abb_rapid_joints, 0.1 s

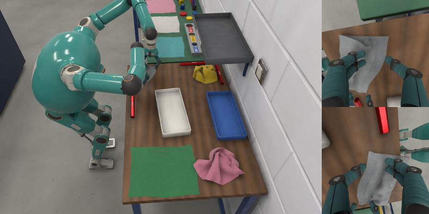R joints 122 60 -77 124 104 -86 -79, 385 -82 42, -4 0 -100, -98 18 4, 44, tips 0 -31 145, 12 30 147, -12 31 147. L joints 140 53 -102 106 -66 73 63, 461 61 41, -4 1 -100, 98 -20 -4, 45, tips 0 32 146, 12 -30 147, -12 -30 147. Torso joints 367. Base. Camera 460 -1210 1045, 3 68 -74, 100 -6 -1
T_ROB_R: MoveAbsJ [122.0,59.9,-76.9,124.2,104.5,-85.9,-78.9], vmax, fine, tool0;
T_ROB_R: g_MoveTo 43.9;
T_ROB_R: Set_thumb [0.0,-30.5,145.5];
T_ROB_R: Set_index [11.5,29.6,146.6];
T_ROB_R: Set_middle [-11.5,31.3,146.6];
T_ROB_L: MoveAbsJ [139.8,53.0,-102.2,106.2,-66.0,72.7,63.2], vmax, fine, tool0;
T_ROB_L: g_MoveTo 45.2;
T_ROB_L: Set_thumb [0.0,32.1,145.6];
T_ROB_L: Set_index [11.5,-30.4,146.5];
T_ROB_L: Set_middle [-11.5,-29.9,146.6];
Set_torso [366.6];
Set_base [0.0,0.0,0.0];

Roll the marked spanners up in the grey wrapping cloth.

T_ROB_R: MoveAbsJ [122.2,60.8,-76.6,125.8,103.7,-86.1,-80.1], vmax, fine, tool0;
T_ROB_R: g_MoveTo 34.8;
T_ROB_R: Set_thumb [0.0,-25.4,145.5];
T_ROB_R: Set_index [11.5,24.6,146.6];
T_ROB_R: Set_middle [-11.5,26.2,146.6];
T_ROB_L: MoveAbsJ [140.1,53.1,-102.2,106.4,-66.9,72.6,63.1], vmax, fine, tool0;
T_ROB_L: g_MoveTo 36.8;
T_ROB_L: Set_thumb [0.0,27.2,145.6];
T_ROB_L: Set_index [11.5,-25.5,146.5];
T_ROB_L: Set_middle [-11.5,-24.9,146.6];
